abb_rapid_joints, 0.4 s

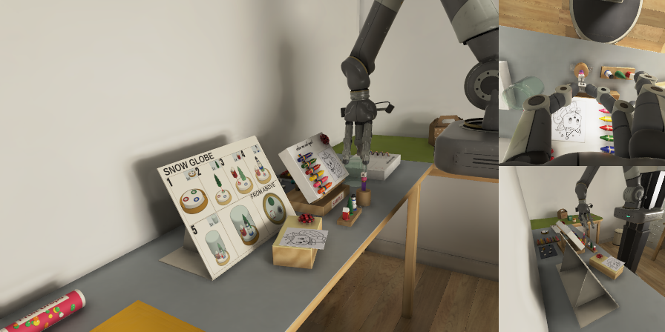R joints 8 20 -13 127 -8 44 -130, 425 -145 186, -9 -1 -100, -8 100 0, 10, tips 0 -18 176, 30 100 175, 0 16 178, -30 106 172. Torso joints 835. Camera 4 1113 518, 56 -79 -27, -82 -56 -6
MoveAbsJ [8.4,20.4,-12.9,127.2,-7.6,43.6,-129.7], vmax, fine, tool0;
g_MoveTo 9.8;
Set_thumb [0.0,-17.6,175.6];
Set_index [30.3,99.5,174.8];
Set_middle [0.0,15.5,177.5];
Set_ring [-30.3,106.1,171.6];
Set_torso [835.0];

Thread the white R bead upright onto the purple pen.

MoveAbsJ [10.0,25.7,-11.4,127.8,-4.3,36.7,-129.1], vmax, fine, tool0;
g_MoveTo 0.0;
Set_thumb [0.0,-9.0,172.6];
Set_index [30.3,99.3,175.0];
Set_middle [0.0,1.7,172.3];
Set_ring [-30.3,109.3,169.0];
